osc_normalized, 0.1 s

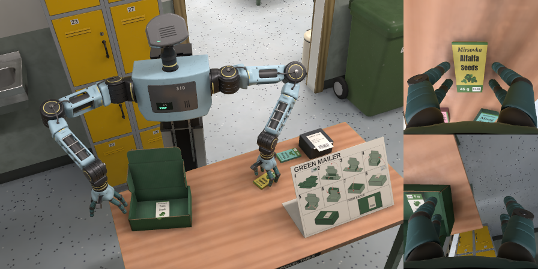R 446 -295 937, 0 0 -100, 1 -100 0, 112, tips 19 -66 131, 19 65 131, -19 66 131, -19 -66 131. L 243 375 825, -1 0 -100, -82 -57 1, 71, tips 18 44 131, 19 -43 131, -19 -43 131, -19 43 131. Base. Camera 1525 137 2223, -76 -2 -65, 4 100 -8

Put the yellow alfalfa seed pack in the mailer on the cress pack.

[0.000, 0.000, 0.000, 0.000, 0.000, 0.000, -1.00, 0.000, 0.000, 0.000, 0.000, 0.000, 0.000, 0.000, 0.000, 0.000, 0.000, 0.000, 0.000, 0.000, 0.000, 0.000, 0.000, 0.000, 0.000, -0.30, 0.000, 0.000, 0.000, 0.000, 0.000, 0.000, 0.000, 0.000, 0.000, 0.000, 0.000, 0.000, 0.000, 0.000, 0.000]
